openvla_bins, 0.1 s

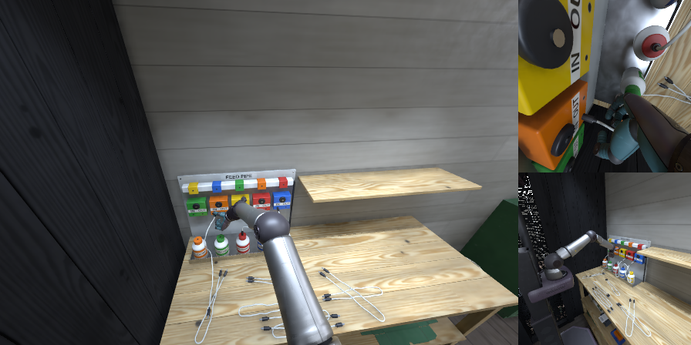R -253 256 968, -92 -4 38, 16 86 49, 14, tips 18 27 107, 17 67 108, 7 44 77, -10 40 66, -22 39 60. Base. Camera 929, 0 -88 -47

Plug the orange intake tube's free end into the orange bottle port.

135 134 113 128 128 128 37 128 128 128 128 128 128 128 128 128 128 128 128 128 128 128 128 128 128
